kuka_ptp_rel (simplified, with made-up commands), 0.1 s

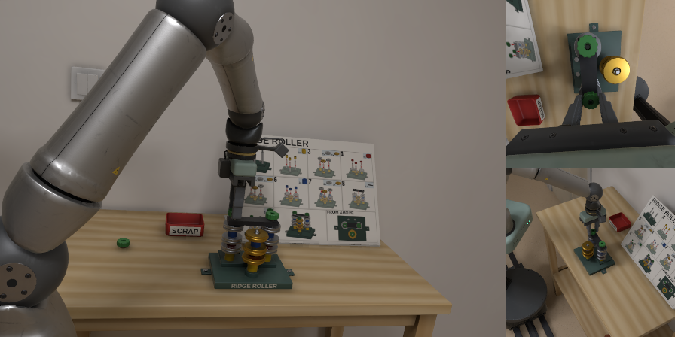R joints 33 29 47 103 -24 59 -114, 533 30 986, 0 0 -100, -67 -75 0, 28. Torso joints 493. Base. Camera -213 -494 1319, 81 53 -25, 57 -81 12

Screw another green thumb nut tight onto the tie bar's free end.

PTP_REL {A1 -1.48, A2 -0.62, A3 -2.10, A4 0.00, A5 1.30, A6 -0.37, A7 10.92}
GRIP(17.9)
